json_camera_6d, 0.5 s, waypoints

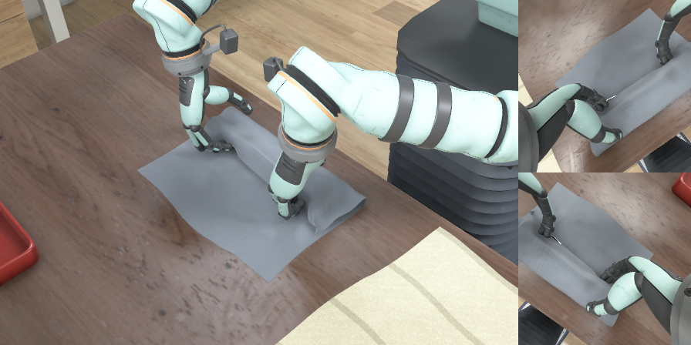R -35 -65 928, 68 32 66, -52 85 12, 47, tips 13 10 105, 18 68 105, 4 70 106. L 62 10 846, 39 11 92, 52 -84 -12, 46, tips 13 -10 104, 17 -69 105, 4 -70 105. Base. Camera 629, -6 -72 -69
{"right": {"position": [-0.035, -0.065, 0.928], "rotation": [0.520, 0.427, -0.740, -0.520, 0.845, 0.123], "gripper": 0.047, "thumb": [0.013, 0.010, 0.105], "index": [0.018, 0.068, 0.105], "middle": [0.004, 0.070, 0.106]}, "left": {"position": [0.062, 0.010, 0.846], "rotation": [-0.760, -0.526, 0.381, 0.523, -0.844, -0.123], "gripper": 0.046, "thumb": [0.013, -0.010, 0.104], "index": [0.017, -0.069, 0.105], "middle": [0.004, -0.070, 0.105]}, "base": [0.000, 0.000, 0.000]}

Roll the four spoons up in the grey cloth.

{"right": {"position": [-0.057, -0.062, 0.916], "rotation": [0.552, 0.426, -0.717, -0.583, 0.812, 0.034], "gripper": 0.046, "thumb": [0.013, 0.010, 0.104], "index": [0.018, 0.069, 0.105], "middle": [0.004, 0.069, 0.106]}, "left": {"position": [0.047, 0.019, 0.826], "rotation": [-0.738, -0.536, 0.410, 0.579, -0.815, -0.025], "gripper": 0.046, "thumb": [0.013, -0.009, 0.104], "index": [0.018, -0.068, 0.105], "middle": [0.004, -0.069, 0.105]}, "base": [0.000, 0.000, 0.000]}
